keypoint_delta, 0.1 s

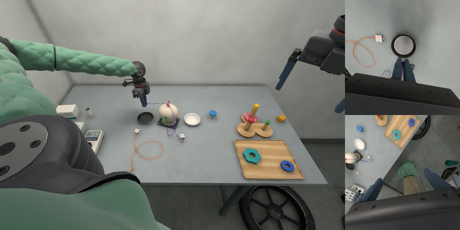R 307 240 290, 0 100 0, 76 0 -65, 110. L -164 653 707, 8 99 -14, 33 11 94, 7. Camera 777, 0 73 69, 100 0 0

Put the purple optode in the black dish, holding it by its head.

R500500500 L461532498525495493529497501
